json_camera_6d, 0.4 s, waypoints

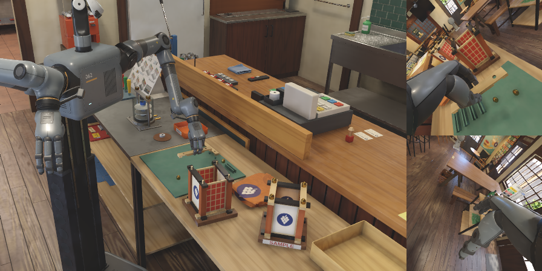R -406 64 1187, -2 90 44, 17 44 -88, 96, tips 17 -13 122, 29 106 123, 6 107 125, -18 107 121. L -41 72 2068, -2 90 44, -42 -41 81, 19, tips 17 -29 124, 25 -65 125, 6 -64 125, -14 -43 57. Base. Camera 1149, 2 -89 -45
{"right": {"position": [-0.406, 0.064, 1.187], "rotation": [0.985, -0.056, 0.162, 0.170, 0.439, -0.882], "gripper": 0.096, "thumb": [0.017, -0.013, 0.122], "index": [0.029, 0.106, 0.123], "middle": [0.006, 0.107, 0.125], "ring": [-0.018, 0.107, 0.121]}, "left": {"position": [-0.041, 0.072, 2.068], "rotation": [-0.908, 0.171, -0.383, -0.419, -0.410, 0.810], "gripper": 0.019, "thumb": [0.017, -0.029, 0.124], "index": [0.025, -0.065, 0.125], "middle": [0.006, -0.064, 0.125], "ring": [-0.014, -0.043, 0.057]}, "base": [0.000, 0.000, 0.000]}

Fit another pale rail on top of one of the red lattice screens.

{"right": {"position": [-0.406, 0.064, 1.187], "rotation": [0.985, -0.056, 0.162, 0.170, 0.439, -0.882], "gripper": 0.096, "thumb": [0.017, -0.013, 0.122], "index": [0.029, 0.106, 0.124], "middle": [0.006, 0.107, 0.125], "ring": [-0.018, 0.107, 0.121]}, "left": {"position": [-0.007, 0.076, 1.927], "rotation": [-0.917, 0.160, -0.365, -0.398, -0.407, 0.822], "gripper": 0.005, "thumb": [0.018, -0.040, 0.121], "index": [0.025, -0.058, 0.123], "middle": [0.006, -0.059, 0.123], "ring": [-0.013, -0.043, 0.056]}, "base": [0.000, 0.000, 0.000]}
